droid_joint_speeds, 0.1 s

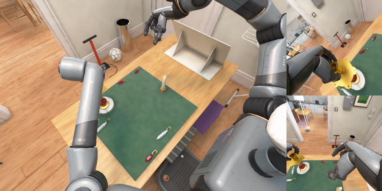R joints 121 80 -85 88 -76 75 -111, 573 -135 421, 12 47 -88, 93 -37 -8, 33, tips 17 13 123, 27 80 125, 6 44 75, -13 40 67. L joints 88 56 -62 83 79 -72 30, 711 141 256, 0 0 -100, -95 31 0, 39, tips 17 -19 124, 26 -74 125, 6 -75 124, -13 -40 66. Torso joints 583. Camera 240 243 762, 39 -37 -84, -72 -70 -3

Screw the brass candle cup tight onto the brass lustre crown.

[0.00, 0.02, 0.00, 0.01, 0.01, 0.00, -0.01, 0.66, 0.000, 0.000, 0.000, 0.000, 0.000, 0.000, 0.000, 0.000, 0.000, 0.000, 0.000, 0.000, 0.25, -0.34, -0.33, -0.06, -0.72, -0.92, 2.09, 0.59, 0.000, 0.000, 0.000, 0.000, 0.000, 0.000, 0.000, 0.000, 0.000, 0.000, 0.000, 0.000, 0.000]
